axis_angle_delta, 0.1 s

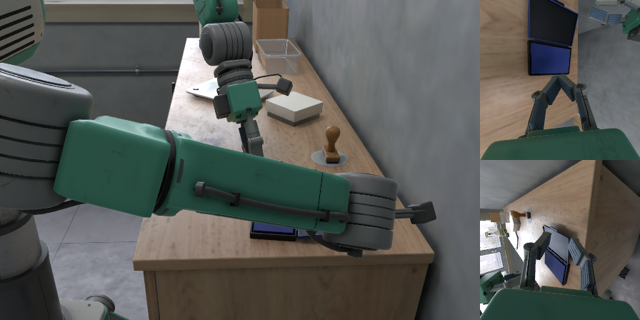R 696 -156 64, 16 78 -60, -12 -59 -80, 33. L 543 -44 98, 29 -50 -81, 25 -78 57, 0. Base. Camera 563 -735 468, -6 88 -47, 100 8 1

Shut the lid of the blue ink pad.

right position: 0.0 0.0 0.0
left position: -2.6 -3.9 -1.4; rotation: -0.91 0.00 0.41 8.7; gripper: 0.0
base: 0.0 0.0 0.0
